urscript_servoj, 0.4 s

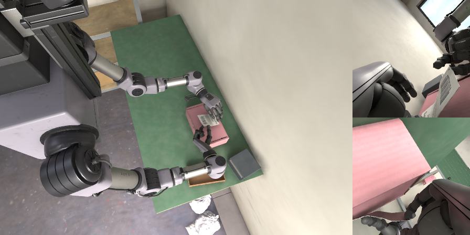R joints 14 3 69 86 -91 146, 485 -41 141, 52 84 18, -72 54 -44, 7, tips 15 31 125, 22 62 126, 5 44 74, -11 40 66, -27 38 60. L joints 24 -3 60 78 -67 -90, 566 2 120, 22 -63 -74, -29 68 -67, 31, tips 15 -24 124, 23 -70 125, 5 -70 125, -11 -40 66, -27 -38 59. Torso joints 634. Base. Camera 255 -382 1057, 10 43 -90, 96 -29 -3
servoj([0.2504, 0.0578, 1.2119, 1.5015, -1.5944, 2.5507]) # right
rq_move(236) # right
set_thumb([0.015, 0.031, 0.125]) # right
set_index([0.022, 0.062, 0.126]) # right
set_middle([0.005, 0.044, 0.074]) # right
set_ring([-0.011, 0.040, 0.066]) # right
set_little([-0.027, 0.038, 0.060]) # right
servoj([0.4208, -0.0594, 1.0512, 1.3547, -1.1638, -1.5683]) # left
rq_move(172) # left
set_thumb([0.015, -0.024, 0.124]) # left
set_index([0.023, -0.070, 0.125]) # left
set_middle([0.005, -0.070, 0.125]) # left
set_ring([-0.011, -0.040, 0.066]) # left
set_little([-0.027, -0.038, 0.059]) # left
set_torso([0.634])
set_base([0.000, 0.000, 0.0000])

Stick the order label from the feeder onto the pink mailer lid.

servoj([0.2494, 0.0589, 1.2133, 1.5021, -1.5952, 2.5513]) # right
set_thumb([0.015, 0.030, 0.125]) # right
set_index([0.022, 0.062, 0.125]) # right
set_ring([-0.011, 0.040, 0.065]) # right
servoj([0.4401, -0.0557, 0.9700, 1.3867, -1.1443, -1.6333]) # left
rq_move(173) # left
